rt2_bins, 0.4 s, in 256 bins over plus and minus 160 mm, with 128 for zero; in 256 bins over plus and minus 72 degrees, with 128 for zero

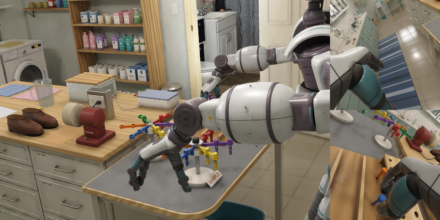R 596 -611 105, 1 2 -100, 61 79 2, 40, tips 22 28 153, 34 88 155, 9 88 154. L 423 600 336, 0 0 -100, -100 0 0, 119, tips 21 14 152, 30 -130 154, 6 -130 154. Base. Camera 2 1582 952, 35 -87 -35, -94 -33 -9

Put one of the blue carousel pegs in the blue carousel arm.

0 128 127 125 128 128 128 170 128 129 128 128 128 128 128 128 128 128 128 128 128 128 128 0 128 128 128 128 128 128 128 128 128 128 128 128
